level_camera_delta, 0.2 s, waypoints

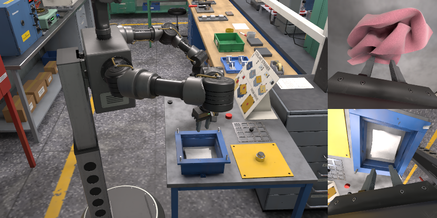R 157 786 1063, -7 98 16, -90 0 -43, 36. L 200 950 1601, 0 100 0, 97 0 25, 41. Base. Camera 1814, -1 54 84, 100 3 0

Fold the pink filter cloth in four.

R501500501500500500500 L500502500500500500490 B500500500
